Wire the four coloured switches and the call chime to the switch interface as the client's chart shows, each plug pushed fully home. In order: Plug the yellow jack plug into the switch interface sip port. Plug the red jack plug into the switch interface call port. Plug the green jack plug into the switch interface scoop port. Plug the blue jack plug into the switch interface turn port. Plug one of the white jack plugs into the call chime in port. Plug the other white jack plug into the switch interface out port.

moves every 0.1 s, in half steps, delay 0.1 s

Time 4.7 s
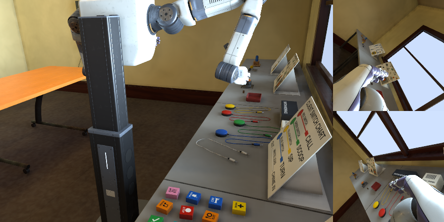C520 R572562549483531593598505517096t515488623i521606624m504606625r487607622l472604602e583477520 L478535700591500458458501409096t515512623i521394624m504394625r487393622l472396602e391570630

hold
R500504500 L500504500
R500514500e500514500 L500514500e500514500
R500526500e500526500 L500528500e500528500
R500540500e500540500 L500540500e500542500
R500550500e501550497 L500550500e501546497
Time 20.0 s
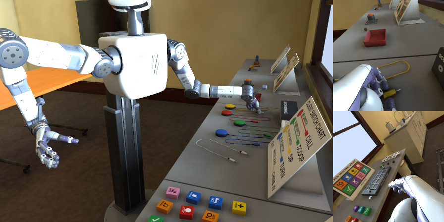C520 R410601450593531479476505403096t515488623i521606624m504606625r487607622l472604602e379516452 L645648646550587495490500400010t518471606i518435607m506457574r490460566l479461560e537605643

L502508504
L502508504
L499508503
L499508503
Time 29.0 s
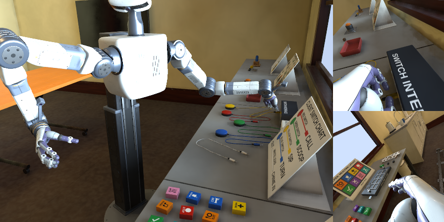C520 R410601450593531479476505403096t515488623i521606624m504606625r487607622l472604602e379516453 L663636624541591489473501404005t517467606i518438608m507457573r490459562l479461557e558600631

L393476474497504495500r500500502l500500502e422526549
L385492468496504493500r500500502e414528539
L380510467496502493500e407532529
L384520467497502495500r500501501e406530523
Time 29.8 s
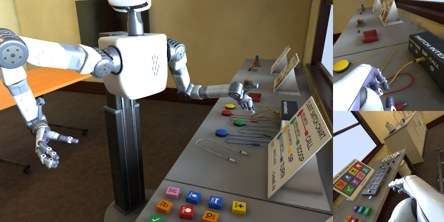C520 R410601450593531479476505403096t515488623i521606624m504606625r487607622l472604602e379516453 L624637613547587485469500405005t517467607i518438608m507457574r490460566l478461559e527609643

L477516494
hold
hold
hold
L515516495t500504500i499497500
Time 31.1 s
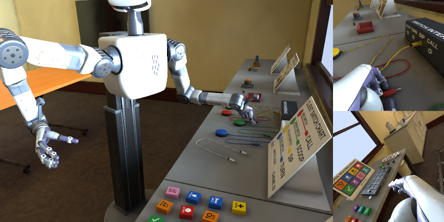C520 R410601450593531479476505403096t515488623i521606624m504606625r487607622l472604602e379516453 L627651609547587484468500405010t517471607i518435608m507457574r490460566l478461559e526612639

L500502500
hold
Lt500495500i501505500
hold
Li501505500
Li500505500
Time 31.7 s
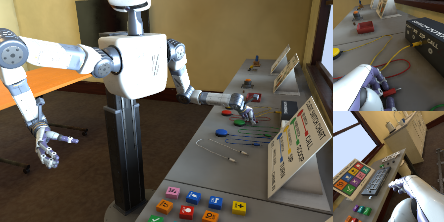C520 R410601450593531479476505403096t515488623i521606624m504606625r487607622l472604602e379516453 L626651609547587484468500405005t518468607i518439608m507457574r490460566l478461559e526612639

Lt499499500i500505500
Lt499502500i500505500
Lt499501499i500501499
Lt500498498i500502498m500500497r500500497l501499498
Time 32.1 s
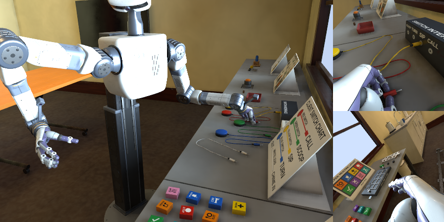C520 R410601450593531479476505403096t515488623i521606624m504606625r487607622l472604602e379516453 L626651609547587484468500405002t518467607i518443608m507457574r490460566l478461559e526612639

L500496500
L500482500t500496499i500503499m500500497r500500497l501500497
L502462499m500500497r500500497l500500498
L502442499t500499500i500502500m500500497r500500497l500500498
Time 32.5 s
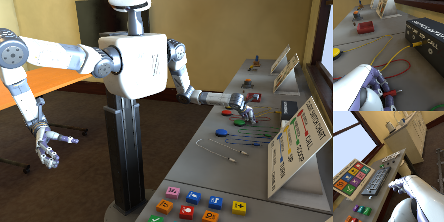C520 R410601450593531479476505403096t515488623i521606624m504606625r487607622l472604602e379516453 L626650609547587484468500405001t518466606i519443607m507457571r490460563l479460557e526612639

L500444500m500500497r500499498l500499498
L500468500m500499498
L500490500
hold
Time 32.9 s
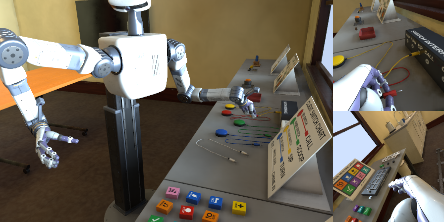C520 R410601450593531479476505403096t515488623i521606624m504606625r487607622l472604602e379516453 L626641609547587484468500405001t518466606i518443608m507457568r490460561l479460555e528611640

hold
L523496511t501497499i501503498e521490505
L549492522499498503500i501504498m500500499r500499499l500500499
L580486534500498504500t501496499i501505498r500499498
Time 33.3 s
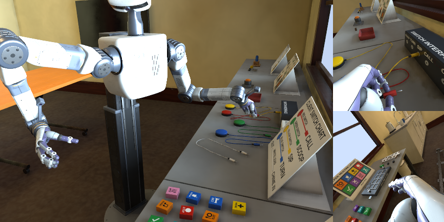C520 R410601450593531479476505403096t515488623i521606624m504606625r487607622l472604602e379516452 L629640610547587484468500405001t518466606i519444608m507456567r490459560l479460555e529611640

L592488536501496506500t500496498m500500498l500499498
L590498528503496505500t500495498r500499498e573478481
L577510515t501494497i501505497m500500498l500499498
L556518501501498502500t501493497i501506497m500499498r499499498
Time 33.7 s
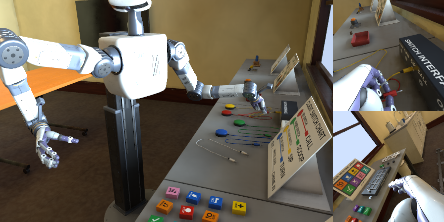C520 R410601450593531479477505403096t515488623i521606624m504606625r487607622l472604602e379516453 L646639617544589486471499404001t518466606i519444608m507456565r490458558l478459553e541607638

L538520494i501507496
L520514495t501492497l500500499
Lt501495498i501505497m500500499r500499499
Lt501496499i501504498
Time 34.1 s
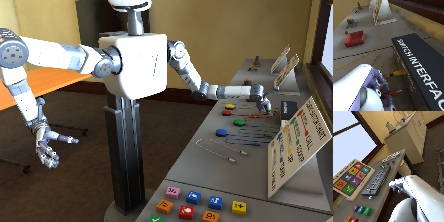C520 R410601450593531479476505403096t515488623i521606624m504606625r487607622l472604602e379516453 L652642616544589487472499404001t518465606i519444608m507455564r490458557l478458551e548606633

Ll501500500
Lm500500501r500500501l501500501
Lt500496498
hold
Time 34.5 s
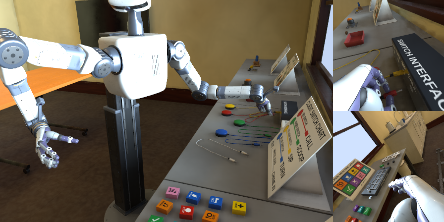C520 R410601450593531479476505403096t515488623i521606624m504606625r487607622l472604602e379516453 L652642616544589487472499404001t518465607i519444608m507455563r490457557l478458551e548606633

L507500496502502504500
L521498489505504511500
L529496486505504513500
L523496488
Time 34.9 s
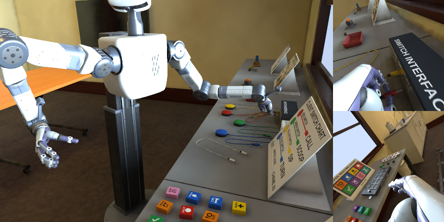C520 R410601450593531479476505403096t515488623i521606624m504606625r487607622l472604602e379516453 L655642615540591488470500405001t518465607i519444608m507455564r490457557l479458552e550605632

L514500493502500504500
L513498495
L512498496
hold
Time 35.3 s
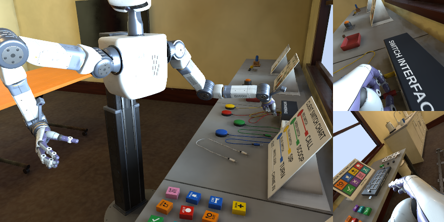C520 R410601450593531479476505403096t515488623i521606624m504606625r487607622l472604602e379516453 L658642614537592488470500405001t518465607i519444608m507455564r490457557l479458552e555603629

Lt502495498i501505497
Lr500500499
Lt502494497i501506496m500500499l500500499
Lt502491495i502509494
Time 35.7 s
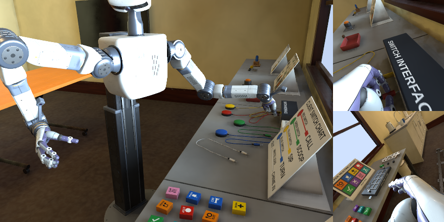C520 R410601450593531479476505403096t515488623i521606624m504606625r487607622l472604602e379516453 L658642614537592488470500405001t518465606i519444608m507455564r490457557l479458552e556603628

L504500498t503484491i503515490m500501500l500501500
L505500497t503479486i504520485m500500501l500500501
L508500494m499500500
L511500495t504478486m500500499l500499500
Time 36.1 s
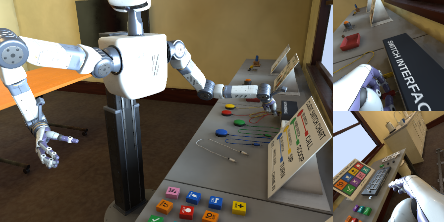C520 R410601450593531479476505403096t515488623i521606624m504606625r487607622l472604602e379516453 L658642614537592488470500405000t517465606i519444608m507455564r490457556l478459551e556603628

L517498494i505521484m500500499
L519498493t504479487
L521498492
L522498491
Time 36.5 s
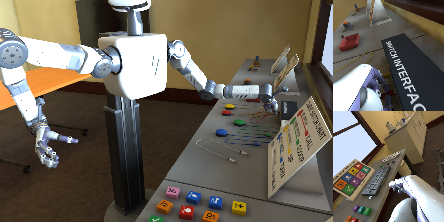C520 R410601450593531479477505403096t515488623i521606624m504606625r487607622l472604602e379516452 L660642613537592489470500405000t516464606i518444609m507455563r490457556l478458551e557603626

L521498492
hold
L505498497
L500498500
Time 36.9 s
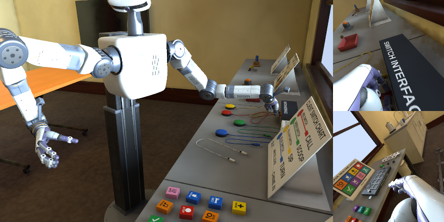C520 R410601450593531479477505403096t515488623i521606624m504606625r487607622l472604602e379516452 L661642612537592489470500405000t515464605i518444609m507455563r490457556l478458551e559602625

L496498502
L492498502
hold
hold
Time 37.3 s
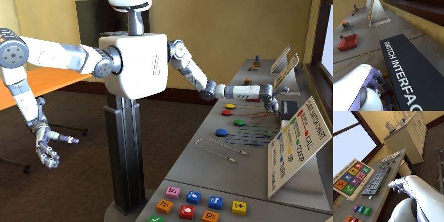C520 R410601450593531479476505403096t515488623i521606624m504606625r487607622l472604602e379516453 L661642612538592488470500405000t517464606i519444609m507455563r490457556l478458551e558603626

Lt503479486r500500499l501500499
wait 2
L498498501t501489494i502512493
Lt501500500i500501500r500500501l500500501
L500496500t500502500i499498500
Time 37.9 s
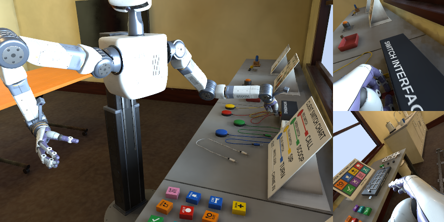C520 R410601450593531479476505403096t515488623i521606624m504606625r487607622l472604602e379516453 L661642613537592489470500405000t517464606i522444610m507455563r490457556l478458551e558603626

L503494501t500504500i496496499
L501496502t500505501
Lt500502500i499496499m500500501
Lm500501505r500501502l500501501
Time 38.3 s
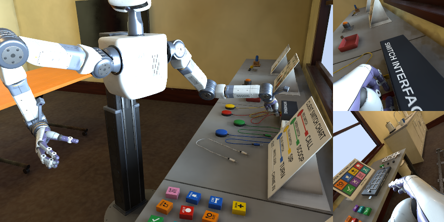C520 R410601450593531479476505403096t515488623i521606624m504606625r487607622l472604602e379516452 L661641613537592488470500405006t517468607i518440609m507455563r490457557l478458551e558602626

Li500499499m500502507r500503504l501503504
Lm500502508r500502506l500501503
L498492501m500500506r500500504l501501505
L492474502m500499504r500500503e501492515
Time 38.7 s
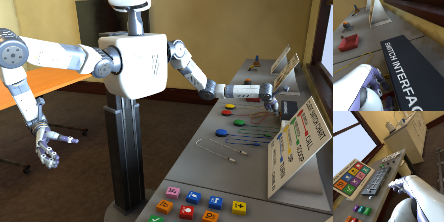C520 R410601450593531479476505403096t515488623i521606624m504606625r487607622l472604602e379516453 L661641613538592488470500405005t517467606i518438608m507458571r490460562l478460555e558602626

L478458488499502498500r500500502l501501504
L459452467498506496500r500500502
L442462442497508495500r500500502
L435478425497510495500
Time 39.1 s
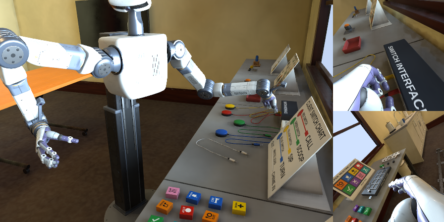C520 R410601450593531479476505403096t515488623i521606624m504606625r487607622l472604602e379516453 L655633609539591487468500405005t517467606i518438608m507456574r490459564l479461559e556602629

L432494414497512495500e468526494
L430500410497512495500r500500501e469524491
L431504412496512493500e467524488
L432504414495512494500e469526482
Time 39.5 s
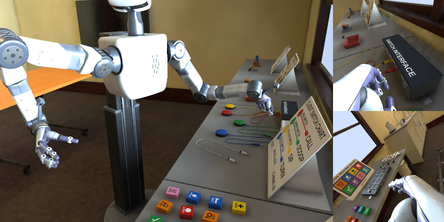C520 R410601450593531479476505403096t515488623i521606624m504606625r487607622l472604602e379516452 L642631592542589483461500408005t517467606i518438608m507456574r490459566l479461559e549607628

L433512415495514494500e468526480
L433520417497514495500e468526480
L440526425497510495500e469522480
L448530437498508496500
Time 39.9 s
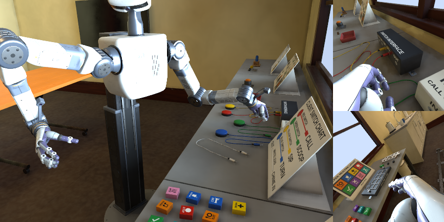C520 R410601450593531479476505403096t515488623i521606624m504606625r487607622l472604602e379516452 L630634576544587477453500412005t517467606i518438608m507456574r490459566l479461559e543612625

L460528451
L471524465
L483516480
L493510490
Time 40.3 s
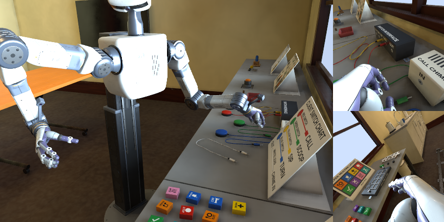C520 R410601450593531479476505403096t515488623i521606624m504606625r487607622l472604602e379516453 L623639567544586475451500413005t517467606i518438608m507456574r490459566l479461559e539616621

hold
hold
hold
L514514493t500503500i499497500
L526528485499502498500
